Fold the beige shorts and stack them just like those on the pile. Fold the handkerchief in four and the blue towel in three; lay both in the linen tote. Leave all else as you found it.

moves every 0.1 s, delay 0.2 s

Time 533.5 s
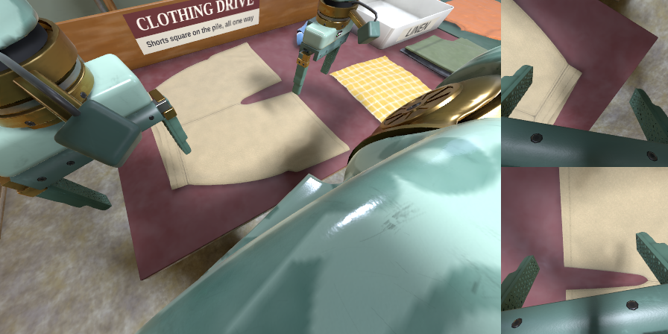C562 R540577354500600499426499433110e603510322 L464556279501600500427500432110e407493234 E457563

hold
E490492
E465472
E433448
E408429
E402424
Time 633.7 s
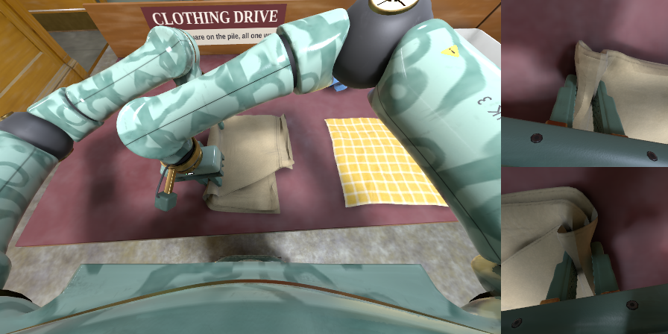C561 R477603294520598501402520497017e534528306 L475602340521598501598479503018e405562300 E500562

hold
R503495500500500499500 L502497500
R504488500 L503491499499499501500
R505484500499500500500 L504487499
R505481499 L504484500500500501492
R506480499 L505480500500500501492
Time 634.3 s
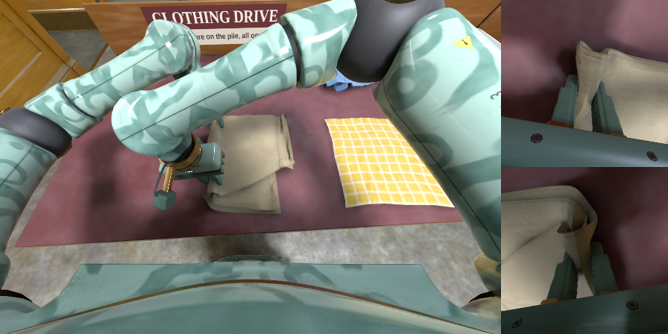C561 R478599293521598501402521497016e535525306 L476599340521598500598479504016e405560301 E500562

R506480499 L506479500500500501492
R507479500 L507479500
R507478500500500500500 L507478500
R507478499 L508477500
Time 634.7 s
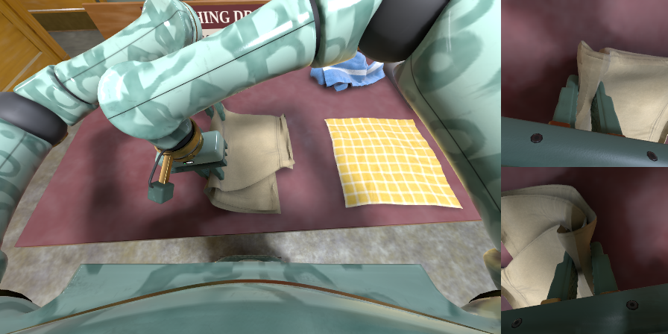C561 R481591294521598501402521497016e538518305 L479591340519598500598481504015e408554303 E500562

R508477499500500501500e511487499 L508477500500500501500
R509475499e513487499 L509476500
R511474500500500501500 L511475500500500501500
R512473500500500501500 L513473500500500502500
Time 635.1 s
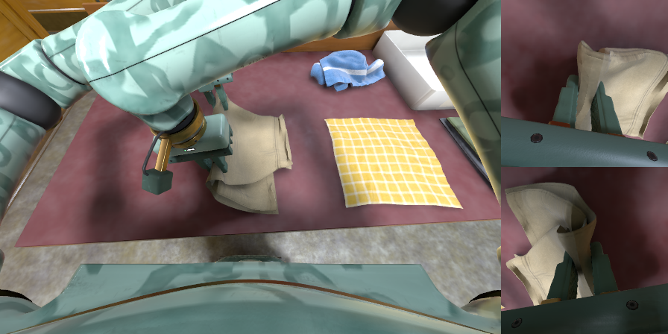C561 R484581294519598501402519497016e543512305 L482581340518598500598482504015e411546306 E500562

R515472499499500502500 L515472500500500502500
R517470500499500503500 L517470501501500503500
R517470500500500504500 L517470501501500504500
R517470499500500504500 L517469500500500504500
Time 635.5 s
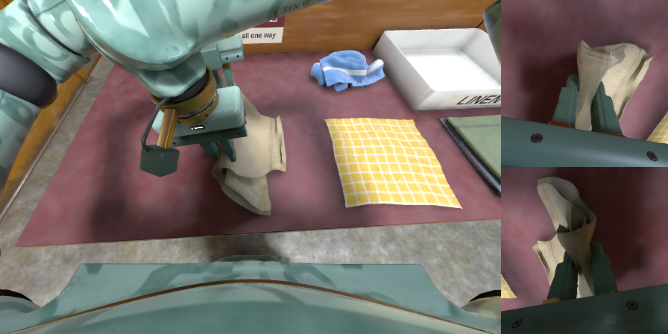C561 R490569294516599500401516497016e552504303 L488569340515599500599485504015e418536309 E500562

R516471499500500504500e524490495 L516470500500500504500
R513472499499500503500e522491495 L513472500500500504500
R510475500499500503500 L509475500501500504500
R506478499500498503500 L503478500501498504500
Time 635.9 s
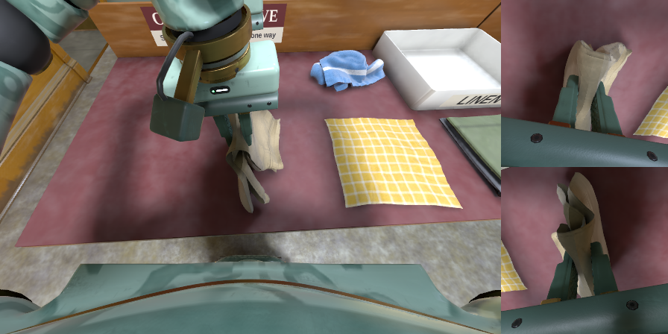C561 R496557294509600500401509497016e563499301 L495557341509600500600491504015e428524310 E500562

R505480499500495503500 L498480500500495504500
R508481501499490503500 L492481500500490503500
R511482502499486503500 L489482500500486503500
R513485503499483503500 L487484499500483503500
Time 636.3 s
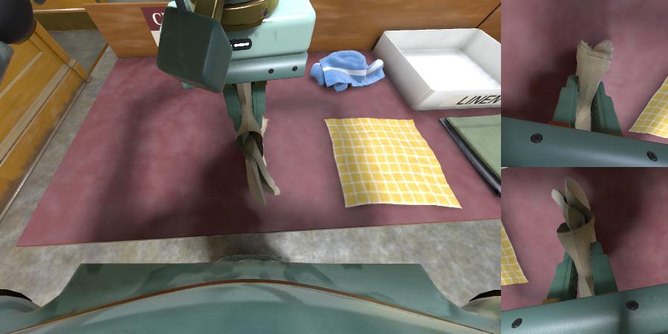C561 R499548295505600500401505489016e569496299 L495549341504600500599496511015e431515308 E500562

R514487504499482502500 L486487498500482503500
R513492505499483501500 L486492497500483502500
R511496505500485500500 L487495496500484501500
R510497505500486500500 L488497496500485500500
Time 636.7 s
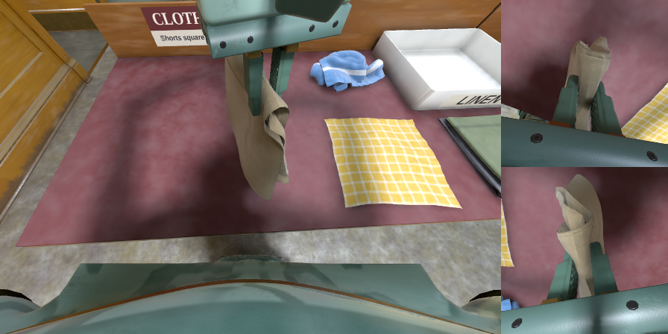C561 R505543297500600500407500464015e576499299 L489543340500600500594500535015e428508305 E500562

R510498505500486500500 L489498495500485500500
R510498506500486499500 L490499495500486500500
R509498507500486499500e507502499 L490499495500486500500
R508499507500486499493e508499497 L490499494500486500500
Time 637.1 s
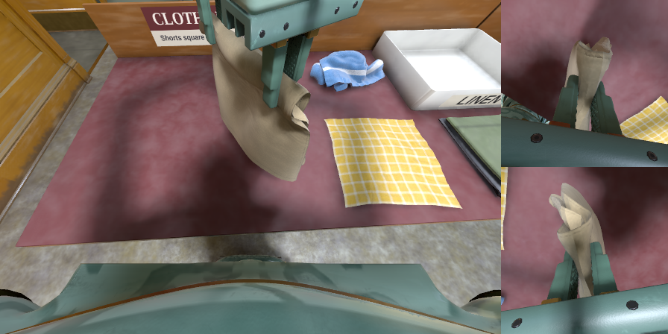C561 R509542300500600500416500446014e580502300 L485543339500600500584500554015e424505303 E500562

R508499507500486500493e509498496 L490499493500486500500
R508498507500487500493e507499497 L491499493500486500500
R508498507500487499500e506500498 L491499493500486500500
R507499508500487499500e504501499 L491499492500487500500
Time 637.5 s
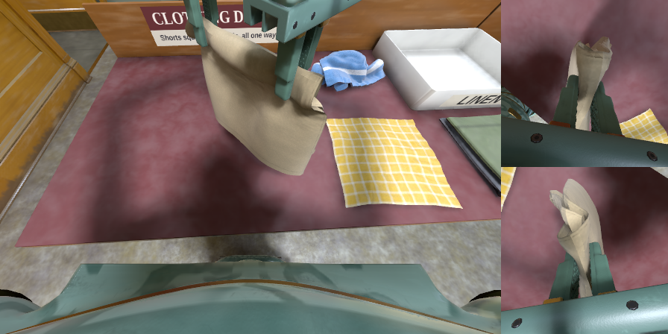C561 R513542303500600500429500430013e583502298 L481542336500600500571500570015e419502301 E500562

R506499508500487500500e504503500 L491499493500487501500
R506499508500487500500e504503500 L493499493501487501500
R506499508500487499500e503502500 L493499492501487500500
R505499508500488499500e501501500 L493499492500487500500
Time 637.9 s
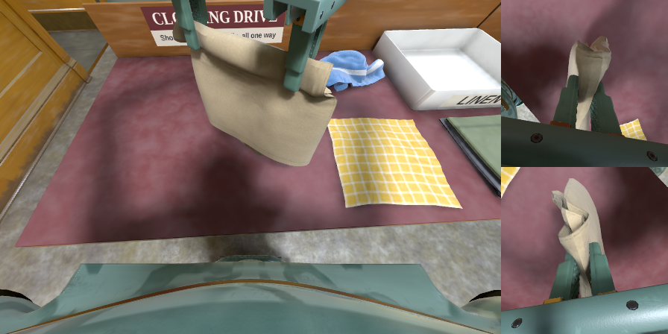C561 R515542307500600500444500417013e585503298 L478542333500600500556500583014e416499298 E500562

R504498508500488499500 L493500492500488500500
R504499509500488500500 L494500492500488501500
R503499509500489500500 L495499492500488501500
R503499508500489499500 L495499491500489500500
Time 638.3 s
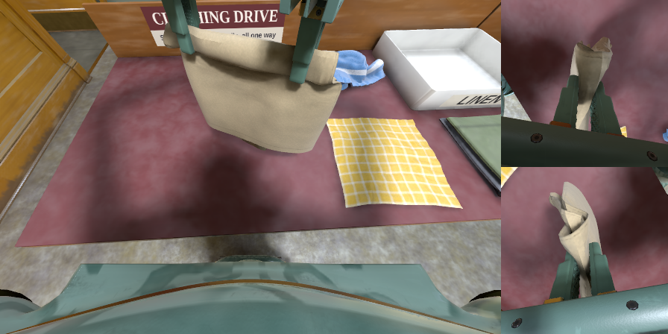C561 R517541311500600500461500408012e586505299 L475541329500600500539500592014e412497295 E500562

R503499508500489499500 L495500491500489500500
R502499508500490500500 L495500492500490500500
R502499508500490500500e498501501 L497500493500490501500
R502499507500490499500 L497500492501490501500
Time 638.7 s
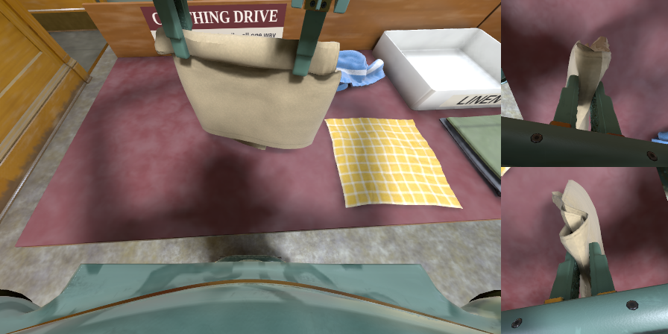C561 R518541315500600499476499403012e586507300 L474541326500600500524500597014e410495293 E500562

R501499507501491499500 L497500492501490500500
R501499507501491500500 L497499493500491500500
R501499507500491500500 L497500493500492501500
R501499507500492499500 L498500493500492501500
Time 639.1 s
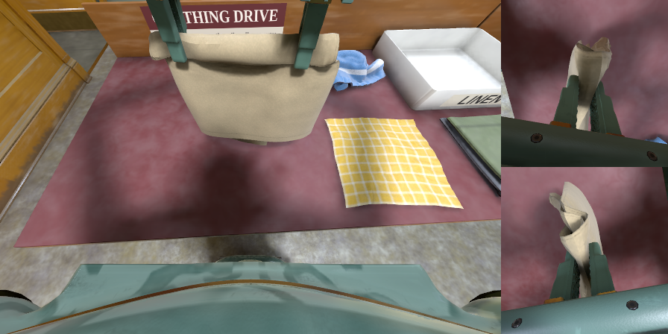C561 R518541318500600500490500401012e585508301 L473541323500600500510500599014e409492290 E500562

R500499506501492499500e497498500 L498499493500492500500
R499499505501493499500e498497500 L497499494500492500500
R500499505500494500500e499498500 L498500494500493500500
R501500504500496500500 L499501496500496501500
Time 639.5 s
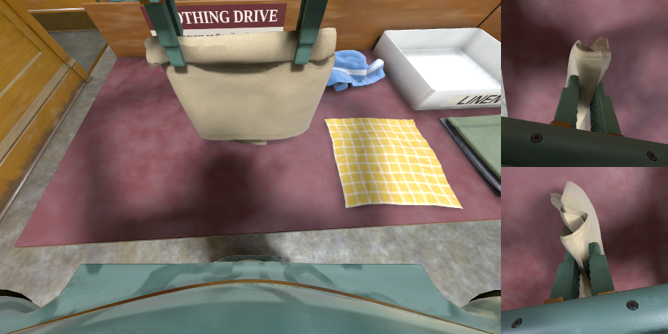C561 R518541321500600500500500400012e584509301 L473541321500600500500500600014e408491289 E500562

hold
hold
hold
hold
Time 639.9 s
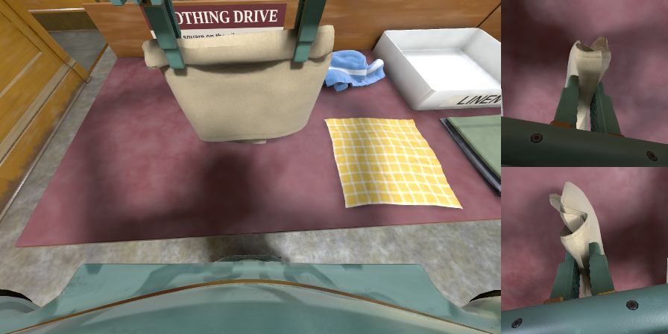C561 R518541322500600499504499400012e584509301 L473541320500600500496500600014e408490288 E500562

hold
hold
hold
hold
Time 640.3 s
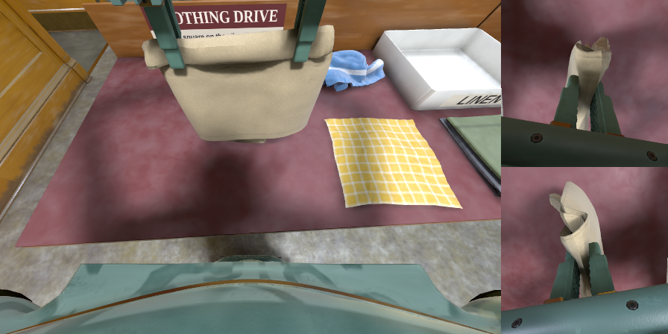C561 R518541322500600499504499400012e584509301 L473541320500600500496500600014e408490288 E500562

hold
hold
hold
hold
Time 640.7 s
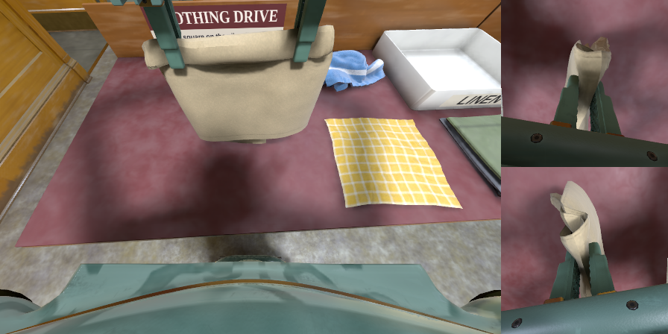C561 R518541322500600499504499400012e584509301 L473541320500600500496500600014e408490288 E500562

B500497500
B499492500
B499486500
B499481501
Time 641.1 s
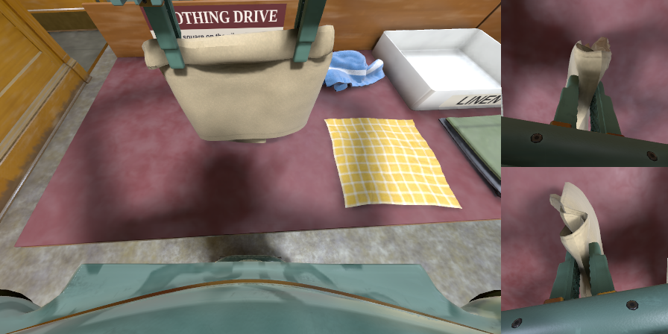C561 R518541322500600499504499400012e584509301 L473541320500600500496500600014e408490288 E500562

B498476501
B498472501
B498467501
B497462501
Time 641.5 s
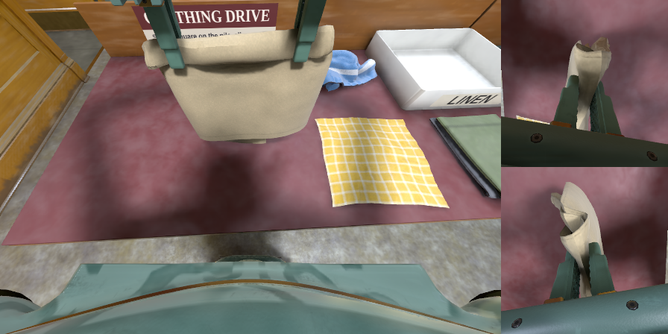C561 R518541322500600499504499400012e584509301 L473541320500600500496500600014e408490288 E500562

B497458501
B497454501
B496451501
B496447501
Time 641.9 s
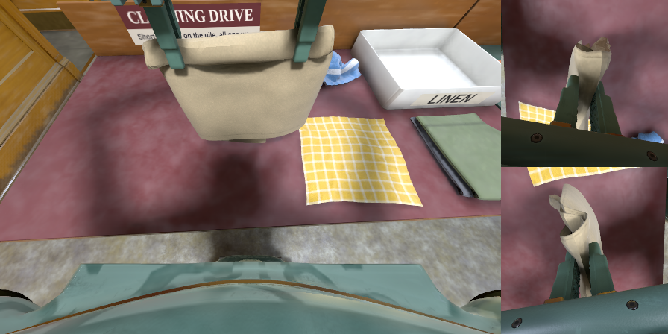C561 R518541322500600499504499400012e584509301 L473541320500600500496500600014e408490288 E500562

B496444501
B496441501
B495438502
B495436502
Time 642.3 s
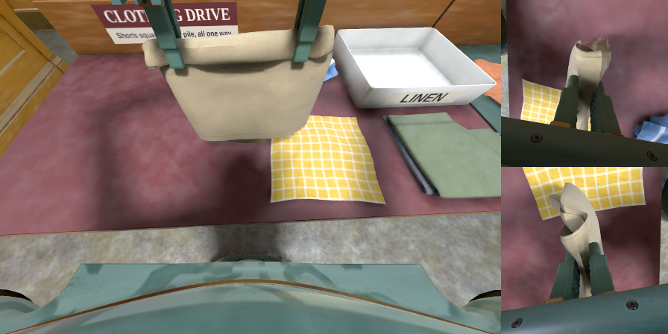C561 R518541322500600499504499400012e584509301 L473541320500600500496500600014e408490288 E500562

B495435502
B495433501
B495432501
B495431502
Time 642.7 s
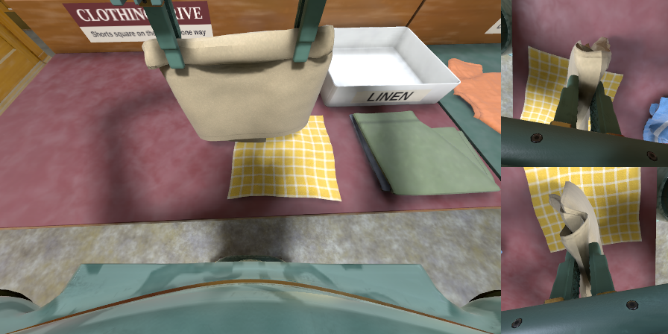C561 R518541322500600499504499400012e584509301 L473541320500600500496500600014e408490288 E500562

B495432502
B495432502
B496432502
B496433502
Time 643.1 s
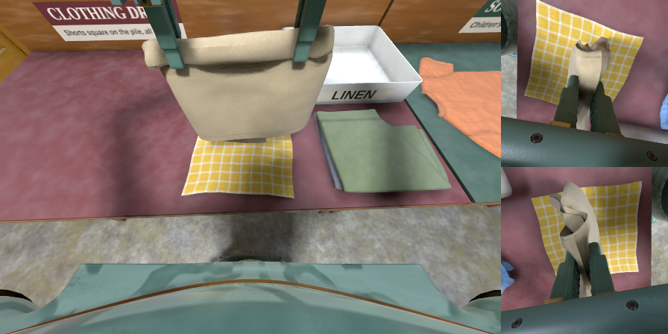C561 R518541322500600499504499400012e584509301 L473541320500600500496500600014e408490288 E500562

B495435501
L498500499 B495437501
B495438501
B496442501
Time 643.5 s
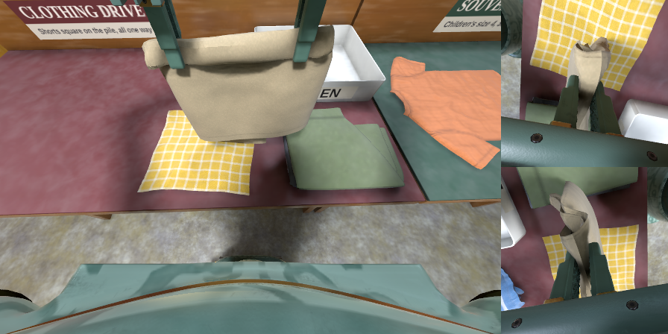C561 R518541322500600499504499400012e584509301 L473541320500600500496500600014e408490288 E500562

B496443501
B496447502
B496451502
B497455501
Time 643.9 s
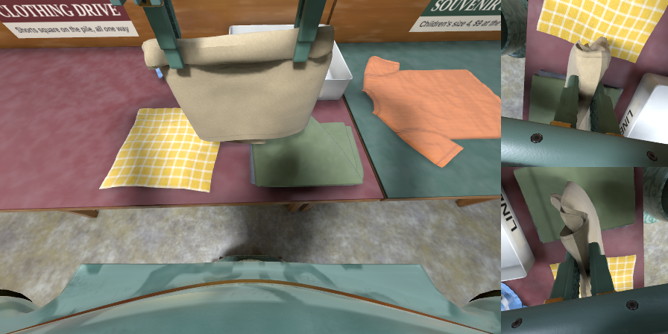C561 R518541322500600499504499400012e583509301 L473541320500600500496500600014e407490288 E500562

B497459501
B497463501
B498468501
B498472500
